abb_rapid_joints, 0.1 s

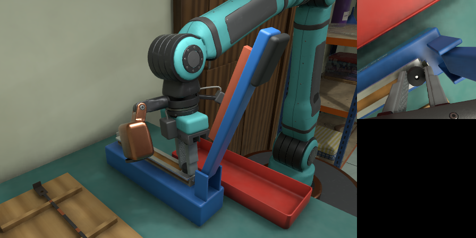R joints -6 5 103 8 73 11, 684 94 103, -2 13 -99, 13 98 13, 25. Camera 990 464 442, -54 -72 -43, -80 61 0
MoveAbsJ [-5.8,4.6,103.0,8.1,72.9,10.8], vmax, fine, tool0;
g_MoveTo 25.1;

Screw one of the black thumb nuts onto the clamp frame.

MoveAbsJ [-5.7,4.6,103.0,8.3,73.1,45.5], vmax, fine, tool0;
g_MoveTo 17.3;
